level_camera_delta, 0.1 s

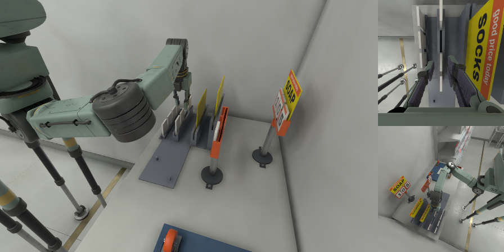R -22 407 700, 6 98 20, 96 0 -29, 30. Base. Camera 562, 1 61 79, 100 -2 0

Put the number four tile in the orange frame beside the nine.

R500505499500500500492 B500500500
